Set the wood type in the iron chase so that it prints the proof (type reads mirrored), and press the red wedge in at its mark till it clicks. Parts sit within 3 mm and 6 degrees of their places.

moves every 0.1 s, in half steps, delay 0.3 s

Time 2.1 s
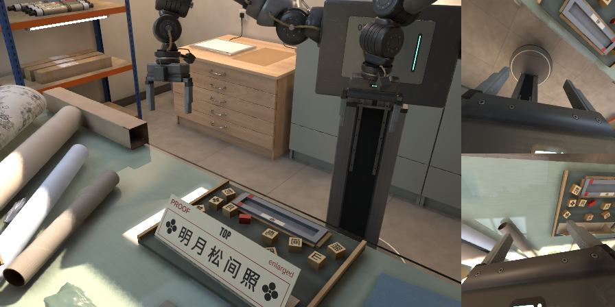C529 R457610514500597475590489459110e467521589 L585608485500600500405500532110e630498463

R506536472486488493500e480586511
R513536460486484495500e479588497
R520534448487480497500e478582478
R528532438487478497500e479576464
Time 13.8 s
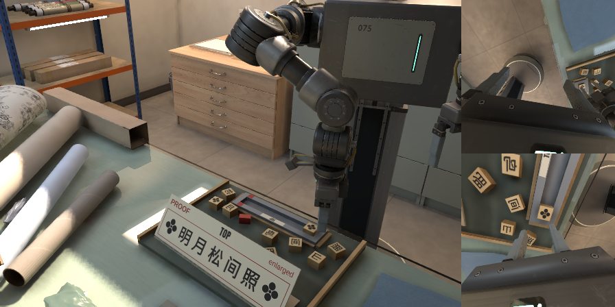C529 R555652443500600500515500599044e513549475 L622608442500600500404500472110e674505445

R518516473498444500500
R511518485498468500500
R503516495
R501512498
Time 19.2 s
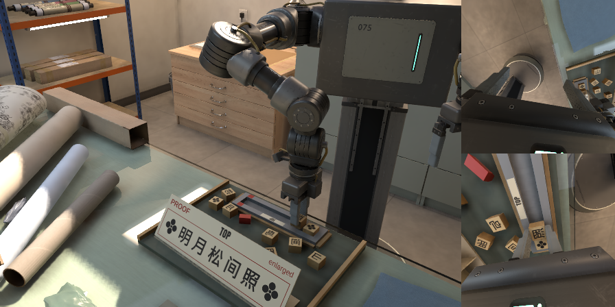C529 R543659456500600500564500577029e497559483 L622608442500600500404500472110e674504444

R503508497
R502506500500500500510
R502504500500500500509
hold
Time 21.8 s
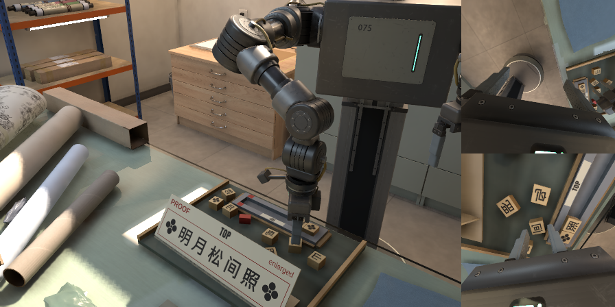C529 R539657438500600500517500599038e506554478 L622608442500600500404500472110e674504445

R500526498
hold
R500504502
R500500502
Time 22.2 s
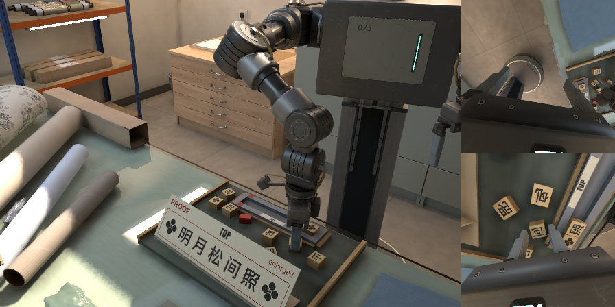C529 R538661438500600501518499598041e506558478 L622608442500600500404500472110e674504445

hold
hold
R500500500500500500479
hold
hold
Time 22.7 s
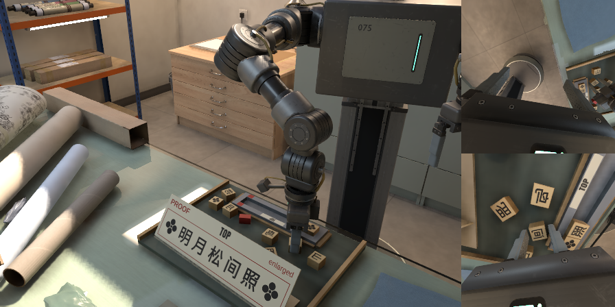C529 R538662438500600500518500598041e506559477 L622608442500600500404500472110e674504445

hold
R500496500
R500486500
R500472500
R500458502
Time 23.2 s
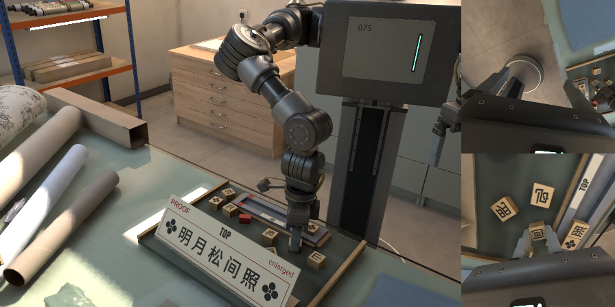C529 R538662438500600500518500598029e506559477 L622608442500600500404500472110e674504445

R500452502500496500500
R499452502500492500500
R499464506500478500500
R499480513500458500500e499470504
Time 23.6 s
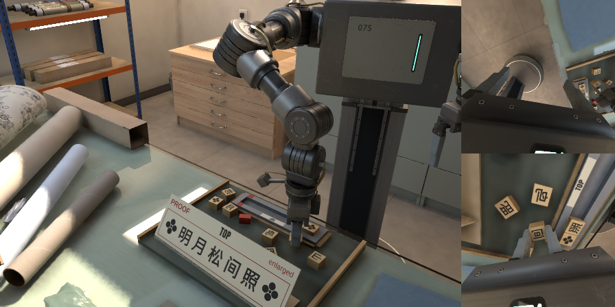C529 R538658438500600500518500598029e505556478 L621608442500600500404500472110e674504445

R498492519500438500500
R498496525500418500500
R497498530500406500500
R497500531500400500500
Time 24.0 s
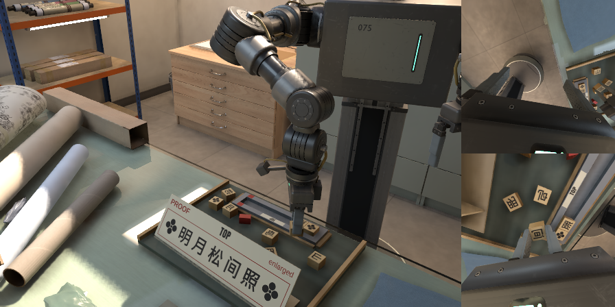C529 R538650439500600500503500600029e504549479 L622608442500600500404500472110e674504445

R498500533500398500500
R500500533500398500500e488490509
R499500531500400502500e484498510
R497500531500400500500e482504510
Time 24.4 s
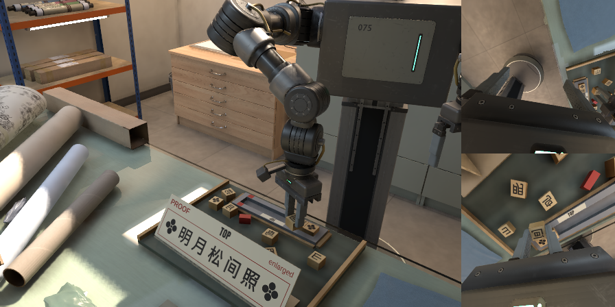C529 R538650444500600500444500583029e503545481 L622608442500600500404500472110e674504444

R497500531502398500500e486496510
R497500531500398500500e488496509
R497500531500400500500e486504510
R497498531500402500500e482500512
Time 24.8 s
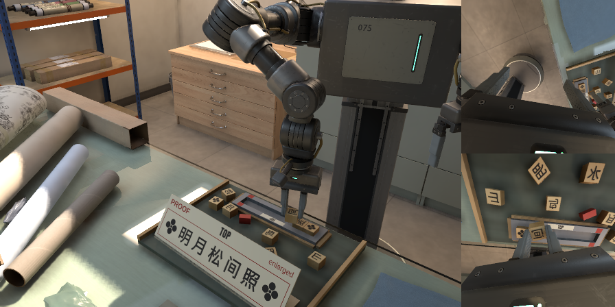C529 R537650451500600500404500526029e500544483 L622608442500600500404500472110e674504445

R498500527502408500500
R499502523500422500500e491502506
R500508516500444500500e487518505
R499516513500466500500e488522503
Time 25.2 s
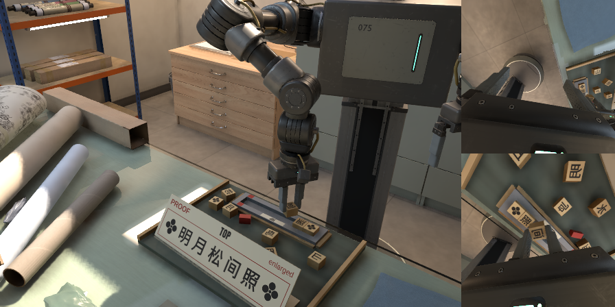C529 R537650457500600500409500458029e497543485 L622608442500600500404500472110e674504445

R499524504500484500500e499524496
R498530500
R500528500
R500520500500500500500
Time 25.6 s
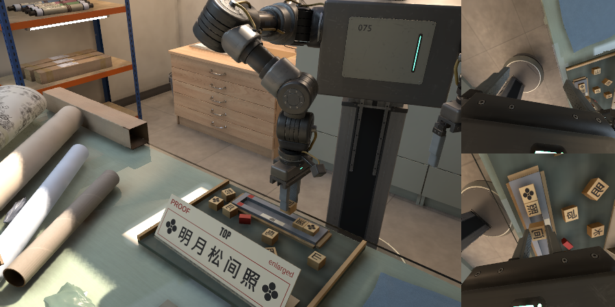C529 R537652461500600500434500425029e494545486 L622608442500600500404500472110e674504445

R500512502
R500506500
hold
hold
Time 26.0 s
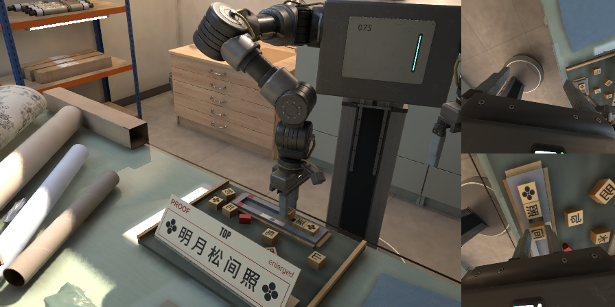C529 R536657461500600500436500423029e495549485 L622608442500600500404500472110e674504444

hold
R502500501
R504504501
R506508499
R505510497
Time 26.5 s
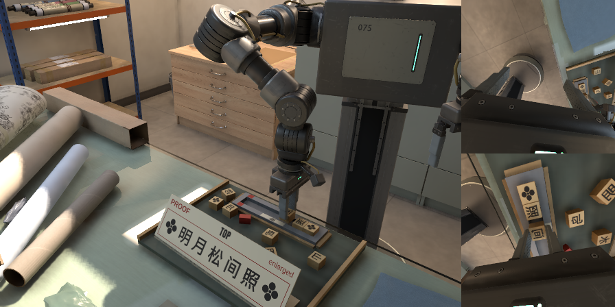C529 R536658461500600500436500423029e495550485 L622608442500600500404500472110e674504444

R505510495e500518498
R505510497e500520498
R505508497e496522501
R503508497
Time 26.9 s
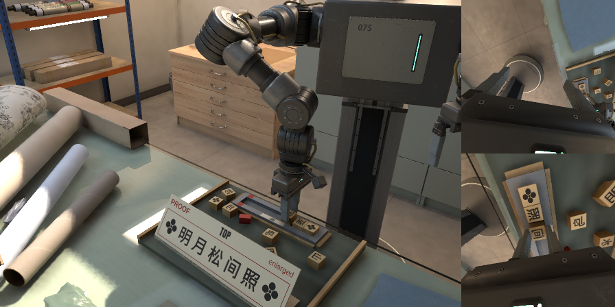C529 R538659460500600500436500423029e496551484 L622608442500600500404500472110e674504444

R503506497500500500510
R501502498500498500509
hold
R500500500500500500500
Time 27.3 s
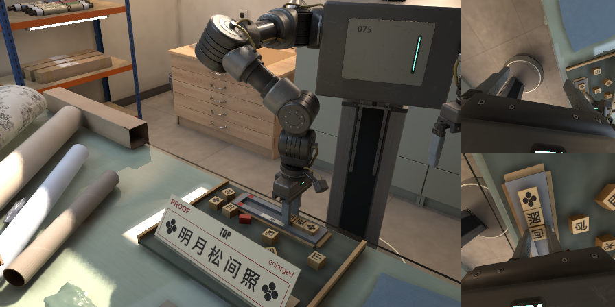C529 R538661460500600500436500423029e495555484 L621608442500600500404500472110e675505445

hold
hold
R500490500
R500480502
R499466502
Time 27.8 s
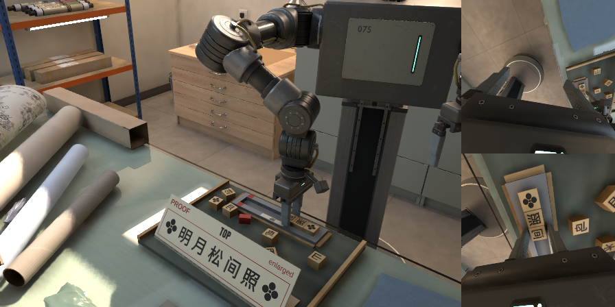C529 R539661460500600500437500423038e496556484 L621608442500600500404500472110e675505445

R497460505500506500500
R484462512500522500500
R469472524500544500500
R450486539500570500500
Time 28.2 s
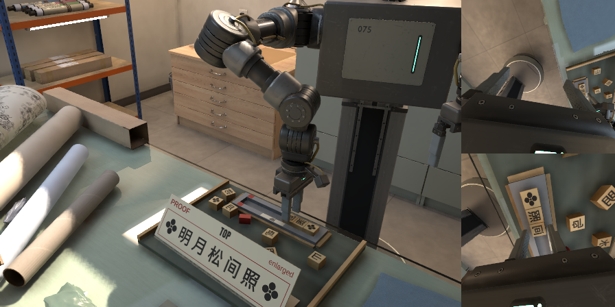C529 R538657460500600500436500423038e495553485 L622608442500600500404500472110e675505445

R436496550500590500500
R426500559500600500500e431506564
R426500559500602500500e432502570
R426500559500604500500e434502575
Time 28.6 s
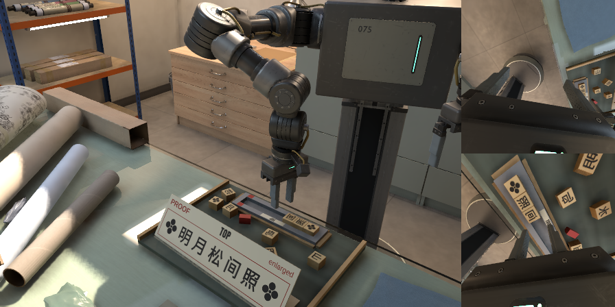C529 R531652465500600499413500451038e488550490 L622608442500600500404500472110e675505445

R426500559500606500500e437506581
R427498556500604500500e442506584
R427502556500604500500e447510587
R434506551500592500500e455512580
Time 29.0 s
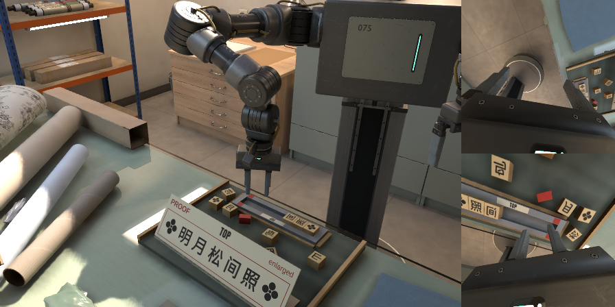C529 R516652477500600500402500520038e474551504 L622608442500600500404500472110e674505445

R447510544500578500500e465508568
R466514529500552500500
R483518514500526500500
R495518503
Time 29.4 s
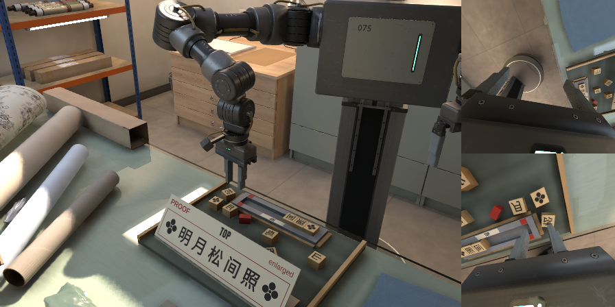C529 R502652488500600499436500577038e463553521 L621608442500600500404500472110e674505445

R498514500
hold
hold
hold
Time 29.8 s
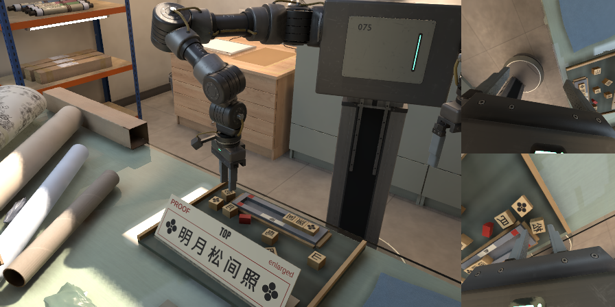C529 R498656490500600499451501587038e460555527 L622608442500600500404500472110e674504444

R504508499502500500506
R508516500
R506522501
R502522501
R500518500
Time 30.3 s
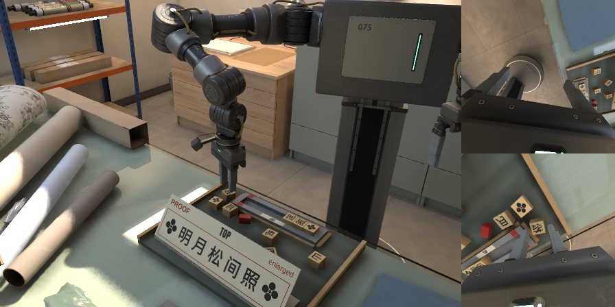C529 R499657491500600500451500587038e461556526 L621608442500600500404500472110e674504444

R502512500
hold
R500502500
hold
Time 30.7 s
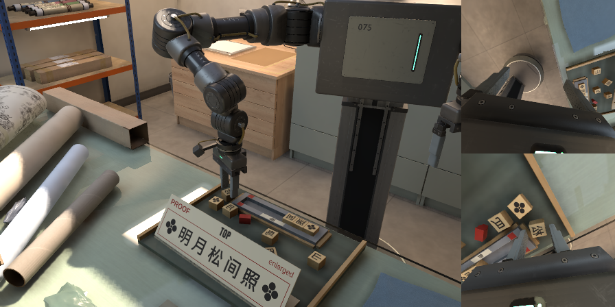C529 R499661491500600500451500587044e461559525 L621608442500600500404500472110e674504444

hold
hold
R500500500500500500476
hold
hold
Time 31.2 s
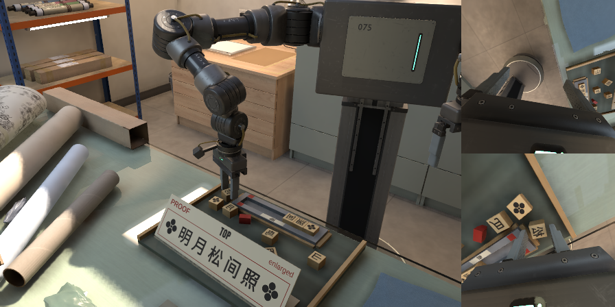C529 R499662491500600500451500587044e461559524 L621608442500600500404500472110e674504444

hold
hold
hold
R500494502
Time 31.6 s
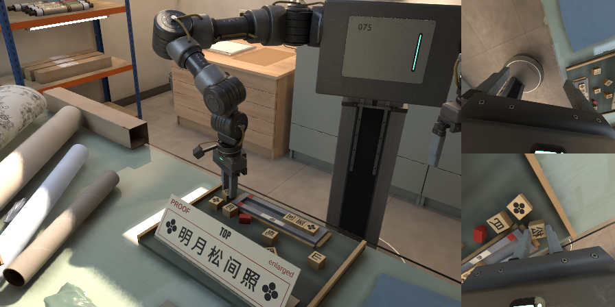C529 R499662490500600500451500587029e461559525 L621608442500600500404500472110e674504444

R500486502
R500472500
R502458500
R505452497500496500500
R509454494500486502500
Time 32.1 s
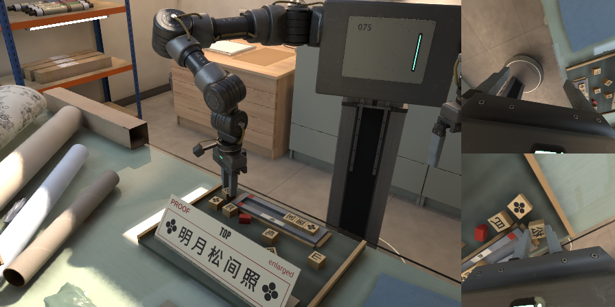C529 R499660491500600500451500587029e461559525 L621608442500600500404500472110e674504444

R519464485500464500500e513468478
R534478471500436500500
R548490462502414500500
R557498456500400500500
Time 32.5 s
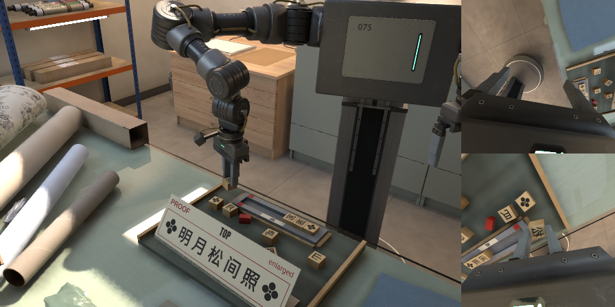C529 R500651490500600500445500584029e461554526 L621608442500600500404500472110e674504444

R559500453500396500500
R559500453500394500500e549492429
R559500453500396500500e550488433
R559500453500394500500e553490436
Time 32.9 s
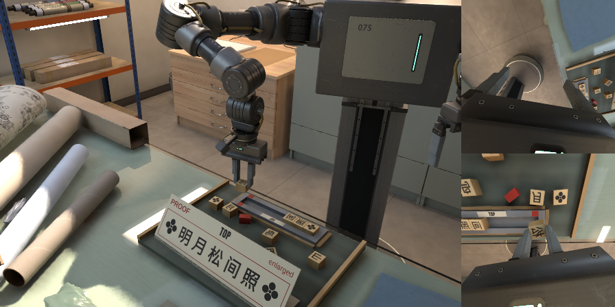C529 R510649482500600500407500537029e467550515 L622608442500600500404500472110e674504445

R559500453500396500500e548494443
R553502456500400500500e551496447
R543508465500420498500e542500459
R530516479500448498500
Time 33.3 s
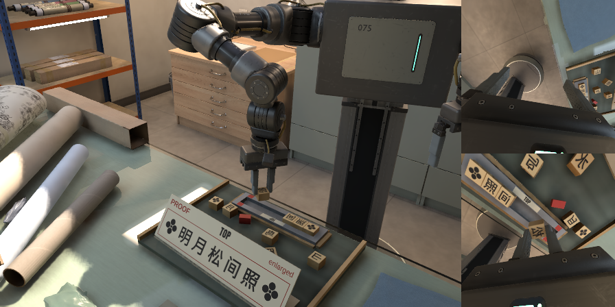C529 R524649471499600500410500457029e480548498 L622608442500600500404500472110e674504445

R514524489500472500500
R505528497
R500528500
R500522500
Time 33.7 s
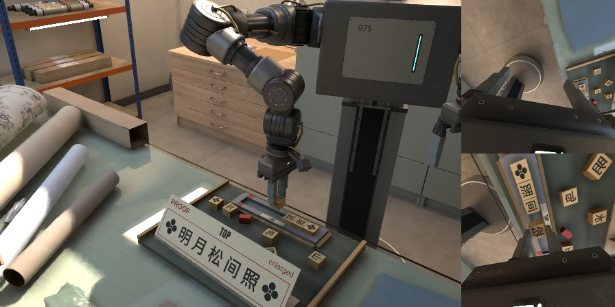C529 R530652466500600500434500425029e486549492 L622608442500600500404500472110e674504445

R500514500
hold
hold
hold
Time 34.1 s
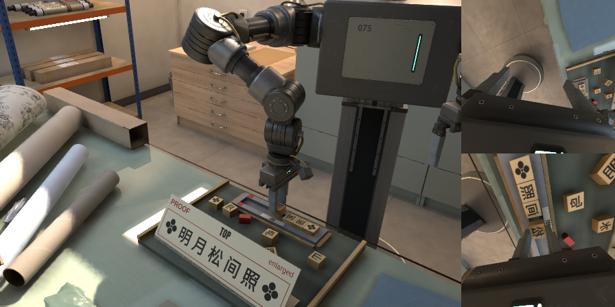C529 R530657466499600500436500423029e487553491 L621608442500600500404500472110e674504445

R500500500
R502504500500498498500
R506508499
R505510497
R505510497
R505510497
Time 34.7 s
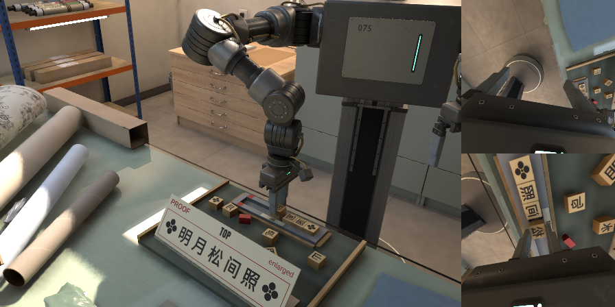C529 R531658466500600500436500423029e487553491 L622608442500600500404500472110e674504445

R505510497
R503508497
R501506498498500500510
R500502500498500500509
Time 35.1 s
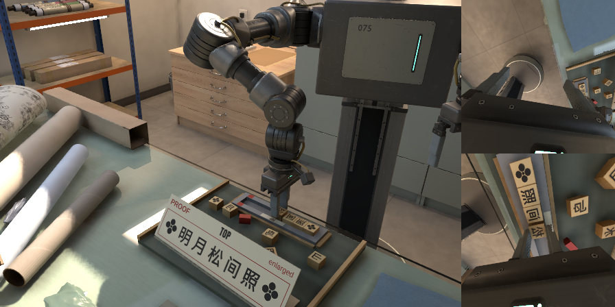C529 R532660465500600500436500423029e488555490 L622608442500600500404500472110e674504445

hold
R500500500
hold
hold
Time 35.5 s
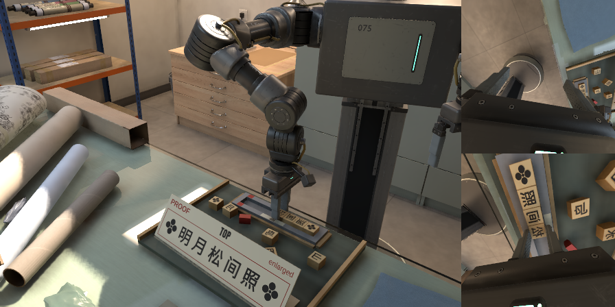C529 R532661465500600499437499423037e488556489 L621608442500600500404500472110e674504445

hold
R500492502
R499480502
R494468501
R482460504500500500506
R444466513502504500500
